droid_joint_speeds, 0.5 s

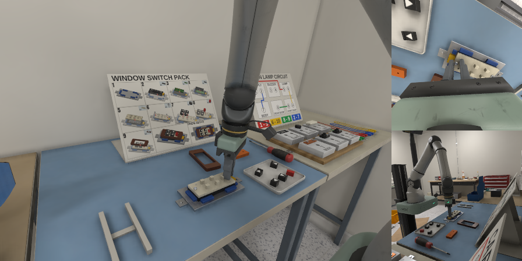R joints -24 33 -37 129 40 30 108, 424 -52 40, 0 1 -100, -47 88 0, 13. Torso joints 557. Camera 91 307 346, 76 -54 -36, -56 -82 6

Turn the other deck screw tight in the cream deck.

[0.15, -0.07, 0.18, 0.00, -0.23, -0.05, -0.62, 0.88, 0.000]
